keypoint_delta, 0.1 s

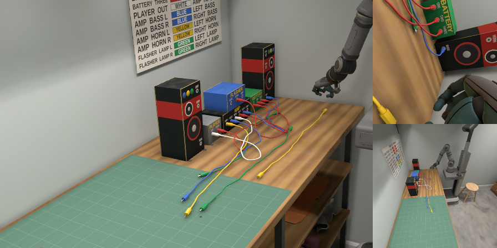R 532 597 1785, 29 87 40, -75 -6 66, 10, tips 15 23 90, 15 56 92, 5 36 62. Base. Camera 664, -3 35 93, 100 7 0

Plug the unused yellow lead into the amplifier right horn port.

R508517492500497511488499510t500500500m500500500 B500500500
